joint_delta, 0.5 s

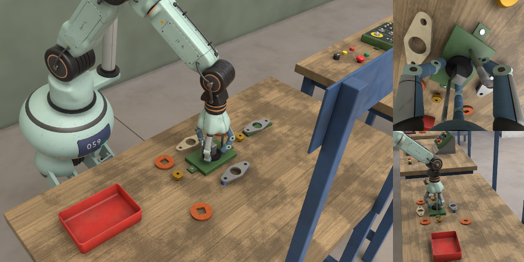R joints -10 23 97 -2 50 19, 482 89 34, 0 1 -100, 99 -14 0, 55, tips 0 -36 146, 31 18 147, -31 18 146. Torso joints 190. Base. Camera 971 -649 791, -47 63 -61, 78 62 5

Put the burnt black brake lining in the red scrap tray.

R500501501500498500492t500505500i494497499m505497499 B500500500
